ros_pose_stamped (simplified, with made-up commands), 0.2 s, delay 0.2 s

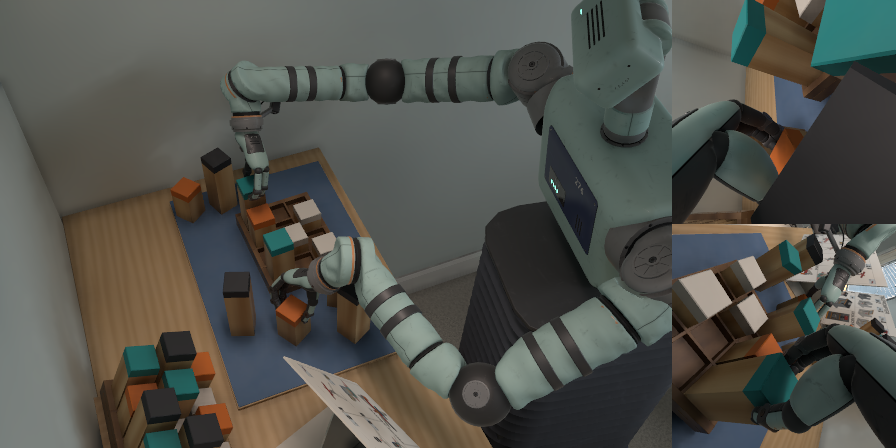R 625 -276 146, 27 7 -96, -25 97 0, 39, tips 13 12 105, 18 63 105, 4 64 105. L 581 -8 87, 25 23 -94, -68 73 0, 41, tips 13 -12 105, 18 -65 106, 4 -66 106. Base. Camera 641 716 1144, -12 -65 -75, -98 18 1
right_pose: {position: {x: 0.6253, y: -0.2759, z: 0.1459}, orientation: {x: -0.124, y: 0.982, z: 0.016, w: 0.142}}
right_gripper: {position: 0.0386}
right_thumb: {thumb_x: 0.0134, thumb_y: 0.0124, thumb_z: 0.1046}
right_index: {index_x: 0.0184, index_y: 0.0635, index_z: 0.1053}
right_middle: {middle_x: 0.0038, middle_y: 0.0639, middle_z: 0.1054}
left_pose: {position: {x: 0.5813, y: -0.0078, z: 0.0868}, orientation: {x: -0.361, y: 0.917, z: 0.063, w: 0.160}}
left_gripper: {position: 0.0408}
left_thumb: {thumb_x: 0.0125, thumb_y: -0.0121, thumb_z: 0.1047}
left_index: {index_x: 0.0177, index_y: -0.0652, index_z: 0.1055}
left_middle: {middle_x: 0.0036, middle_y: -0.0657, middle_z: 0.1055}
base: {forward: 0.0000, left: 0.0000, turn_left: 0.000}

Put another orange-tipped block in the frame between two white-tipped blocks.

right_pose: {position: {x: 0.6251, y: -0.2759, z: 0.1384}, orientation: {x: -0.124, y: 0.982, z: 0.016, w: 0.142}}
right_gripper: {position: 0.0241}
right_thumb: {thumb_x: 0.0149, thumb_y: 0.0415, thumb_z: 0.0965}
right_index: {index_x: 0.0175, index_y: 0.0439, index_z: 0.1002}
right_middle: {middle_x: 0.0038, middle_y: 0.0525, middle_z: 0.1023}
left_pose: {position: {x: 0.5811, y: -0.0078, z: 0.0869}, orientation: {x: -0.361, y: 0.917, z: 0.062, w: 0.160}}
left_gripper: {position: 0.0240}
left_thumb: {thumb_x: 0.0150, thumb_y: -0.0419, thumb_z: 0.0964}
left_index: {index_x: 0.0169, index_y: -0.0455, index_z: 0.1003}
left_middle: {middle_x: 0.0037, middle_y: -0.0531, middle_z: 0.1022}
